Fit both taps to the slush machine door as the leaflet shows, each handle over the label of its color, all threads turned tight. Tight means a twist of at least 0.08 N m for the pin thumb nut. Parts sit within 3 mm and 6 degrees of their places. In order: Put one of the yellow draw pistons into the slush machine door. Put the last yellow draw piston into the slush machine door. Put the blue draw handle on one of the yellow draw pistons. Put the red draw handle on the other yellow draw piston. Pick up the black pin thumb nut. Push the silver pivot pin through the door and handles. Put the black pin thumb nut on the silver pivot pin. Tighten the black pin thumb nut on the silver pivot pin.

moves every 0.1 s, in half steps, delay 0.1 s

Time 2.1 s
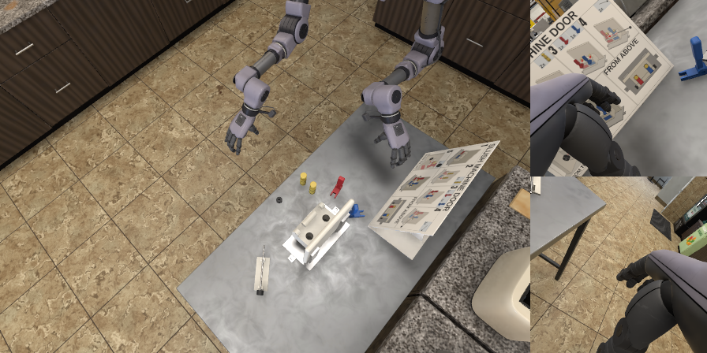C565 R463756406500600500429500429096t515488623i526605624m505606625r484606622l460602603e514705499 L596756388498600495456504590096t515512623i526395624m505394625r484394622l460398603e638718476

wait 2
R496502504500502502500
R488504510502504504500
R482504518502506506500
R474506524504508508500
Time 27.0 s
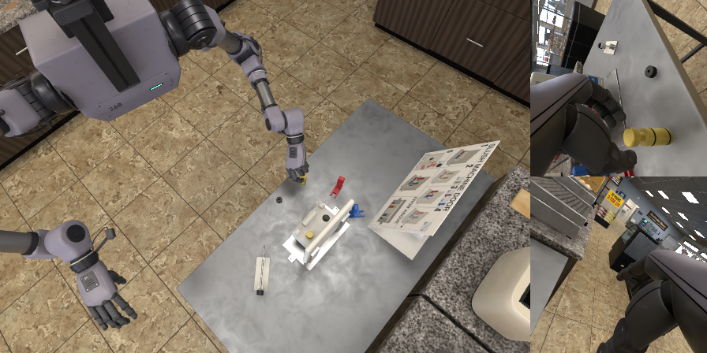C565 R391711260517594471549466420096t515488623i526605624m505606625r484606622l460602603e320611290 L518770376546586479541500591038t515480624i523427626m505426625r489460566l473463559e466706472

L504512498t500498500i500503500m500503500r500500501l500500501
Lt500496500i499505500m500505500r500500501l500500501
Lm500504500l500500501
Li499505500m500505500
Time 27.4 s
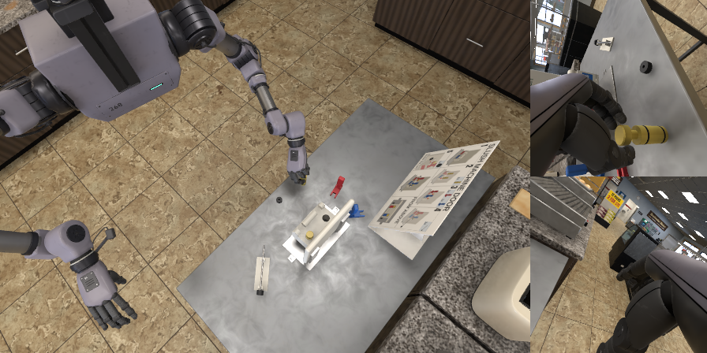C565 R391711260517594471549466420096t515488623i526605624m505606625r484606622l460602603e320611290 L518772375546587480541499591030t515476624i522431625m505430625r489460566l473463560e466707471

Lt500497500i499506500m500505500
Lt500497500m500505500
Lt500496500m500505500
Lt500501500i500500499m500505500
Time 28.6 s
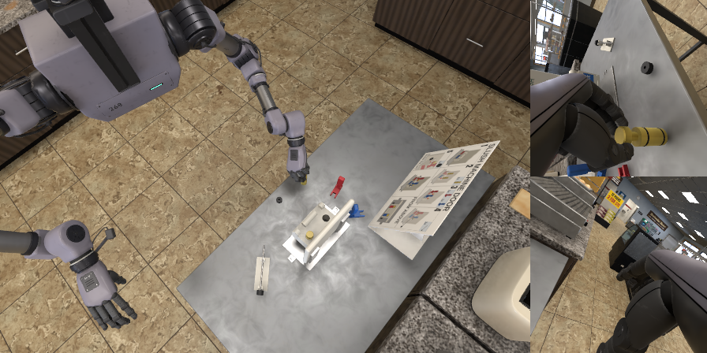C565 R391711260517594471549466420096t515488623i526605624m505606625r484606622l460602603e320611290 L518768375546587480541499591019t515472624i522438626m505438625r489460562l473462556e468704473

L514408466498514500500t502487497i499508497m500506498r500500497l500500498
L522404448500518500500i499509497l500499498
L527412434500518500500t502486496r500499497l500499498
L527422428500518502500l500499498
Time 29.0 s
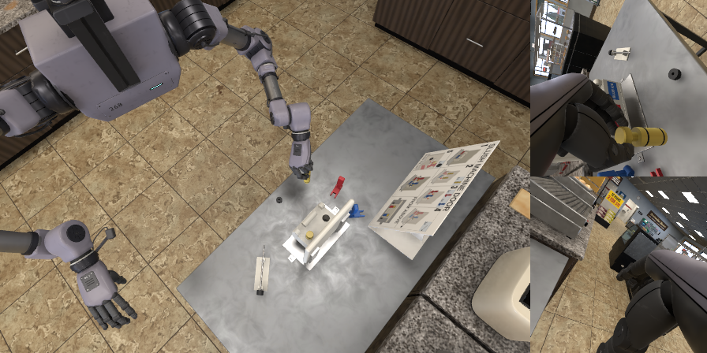C565 R391711260517594471549466420096t515488623i526605624m505606625r484606622l460602603e320611290 L521752369544586475549499587019t515473624i522438626m505439625r489460559l473462554e480699473

L525436430500518502500t502485496l500499498
L527450434500518500500t502484496i499509497r500499499
L525456434500516500500l500499499
L525462432500516500500m500506497r500499499l500499499
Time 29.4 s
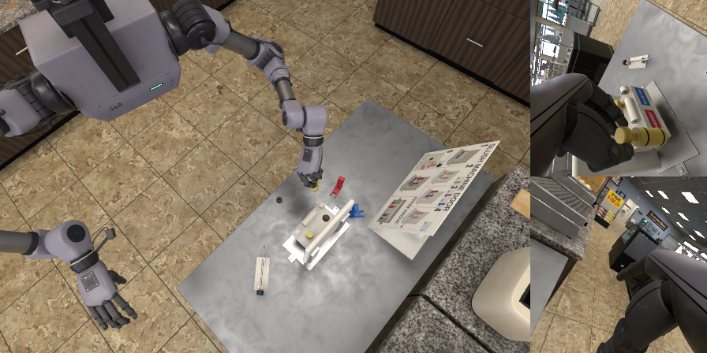C565 R391711260517594471549466420096t515488623i526605624m505606625r484606622l460602603e320611290 L527737353540587470561500579019t515472624i522438626m505439625r488458557l472461551e490701458

L527470432500518500500r500499499
L529484430500518500500
L527498430500518500500
L518524442500518500500
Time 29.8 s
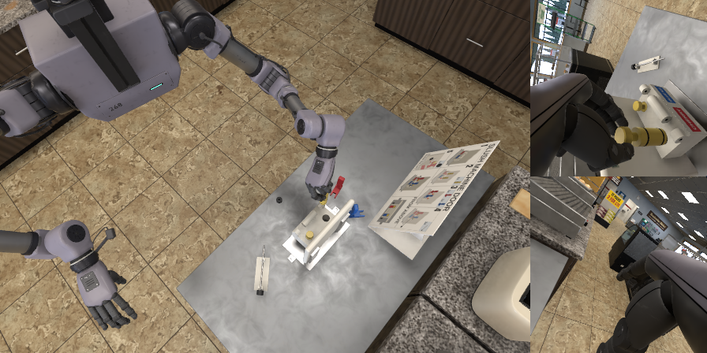C565 R391711260517594471549466420096t515488623i526605624m505606625r484606622l460602603e320611290 L532731338536587465571500571019t515472624i522438626m505439625r488457556l472460551e492706436

L514544462500516500500
L508546482500508500500
L502536494
L500522500
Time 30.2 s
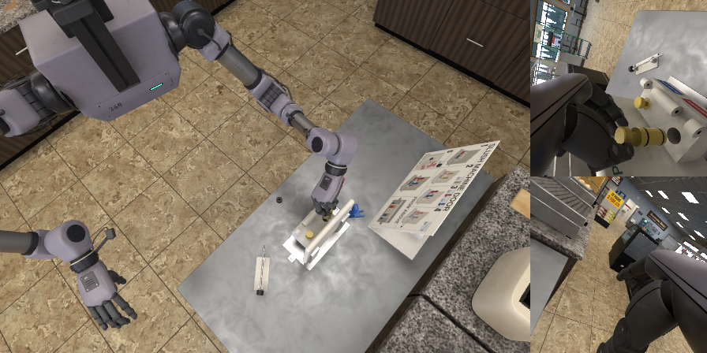C565 R391711260517594471549466420096t515488623i526605624m505606625r484606622l460602603e320611290 L535738329531587461578500562019t515472624i522438626m505439625r488457555l472460551e491708421

hold
hold
hold
L498504500504500502500
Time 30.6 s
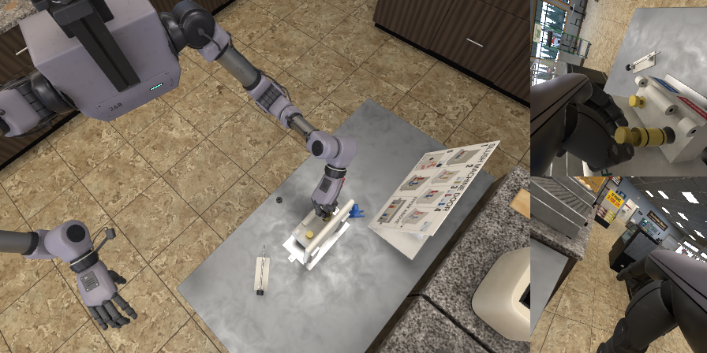C565 R391711260517594471549466420096t515488623i526605624m505606625r484606622l460602603e320611290 L535741329531587461578500562019t515472624i522438626m505439625r488457555l472460551e490709421

L498510500508502502500
L498514498508500502500
L498516500
L500518500
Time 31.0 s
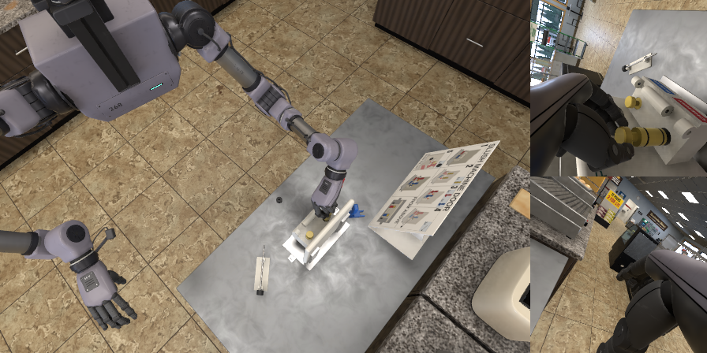C565 R391711260517594471549466420096t515488623i526605624m505606625r484606622l460602603e320611290 L535743329530589465578498562019t515472624i522438626m505439625r488457555l472460551e489709418

L502522500
L500530500
L498540500
L498542500
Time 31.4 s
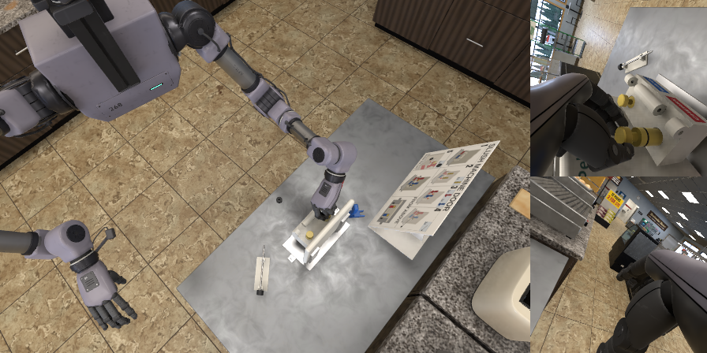C565 R391711260517594471549466420096t515488623i526605624m505606625r484606622l460602603e320611290 L535750329530589465578498562019t515472624i522438626m505439625r488457555l472460551e487710417

L500536500
L502526500
L500518500
L500510500
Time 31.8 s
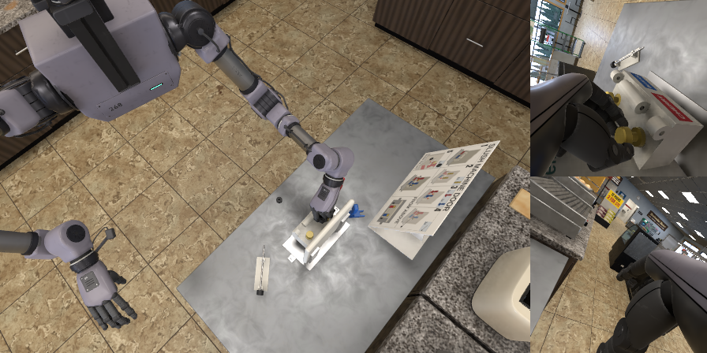C565 R391711260517594471549466420096t515488623i526605624m505606625r484606622l460602603e320611290 L535757329530589465578498562019t515472624i522438626m505439625r488457555l472460551e486710416

Li499510497m500505498
hold
hold
L500500500500502500500t501492498i500505498m500503499
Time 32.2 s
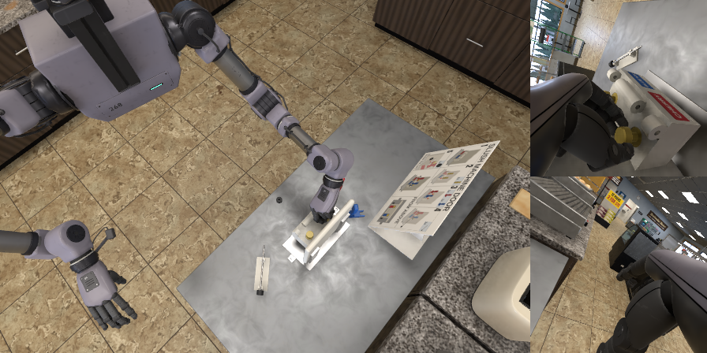C565 R391711260517594471549466420096t515488623i526605624m505606625r484606622l460602603e320611290 L535758329530589465578498562019t515472624i522438626m505439625r488457555l472460551e486711416

Lt500501500i500501500m500501500
L500500500500500500500i500499500m500499500
L500500500500498500500
Lt500500499i500499500m500499500
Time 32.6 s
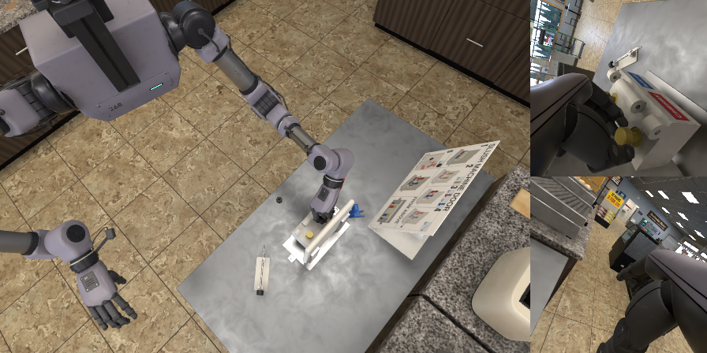C565 R391711260517594471549466420096t515488623i526605624m505606625r484606622l460602603e320611290 L535758329530589465578498562022t515474625i522437626m505438625r488457555l472460551e486710416

L498498502t500499500i500501500
L492482508500498500500t500503500i500497500m500497500
L486466516498494502500t500506500i501492499m500492499r500501503l500501502
L478468532496482508500m500492500r500502506l500501504
